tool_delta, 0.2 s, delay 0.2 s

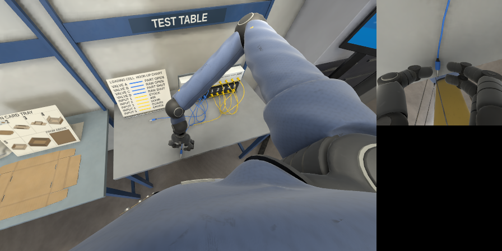R -45 785 326, -1 100 -3, 100 0 -8, 27, tips 0 -25 159, 15 24 160, -15 24 160. Base. Head -17 57. Camera 849, 0 84 54, 100 0 0

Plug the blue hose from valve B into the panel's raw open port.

R501495539500502497499t500500500i500500500m500500500 E501500
